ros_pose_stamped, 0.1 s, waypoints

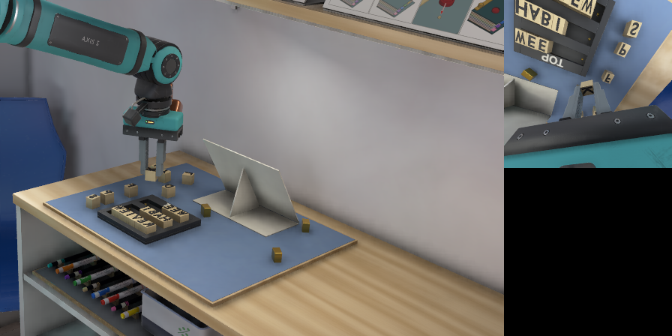R 663 15 856, 0 0 -100, -54 84 0, 21. Camera -392 -1173 1490, 70 61 -36, 68 -73 7
pose: {position: {x: 0.6629, y: 0.0154, z: 0.8562}, orientation: {x: -0.280, y: 0.960, z: 0.000, w: 0.001}}
gripper: {position: 0.0207}

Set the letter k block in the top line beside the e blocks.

pose: {position: {x: 0.6380, y: -0.0322, z: 0.8571}, orientation: {x: -0.555, y: 0.832, z: 0.000, w: -0.003}}
gripper: {position: 0.0000}
